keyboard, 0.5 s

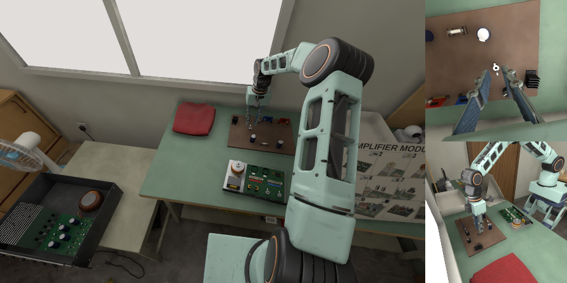R 194 629 633, 0 100 0, -100 0 4, 27. Base. Camera 697, 0 78 63, 100 0 0

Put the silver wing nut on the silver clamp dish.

> f9
